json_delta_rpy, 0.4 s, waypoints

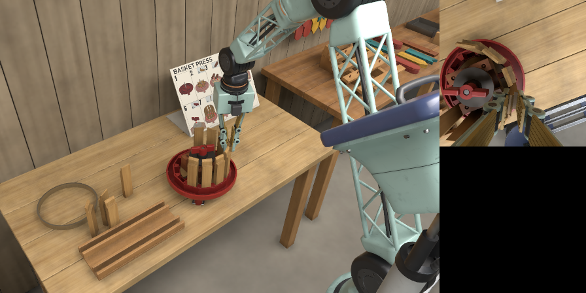R 703 -99 183, 0 0 -100, -50 -87 0, 15. Base. Camera -66 687 1096, 55 -53 -64, -66 -75 6

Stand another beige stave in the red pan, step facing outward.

{"arm": {"position": {"x": 0.0, "y": 0.0, "z": -6.0}, "rotation": {"roll": 0.0, "pitch": -0.1, "yaw": 0.0}, "grip": 0.00}}
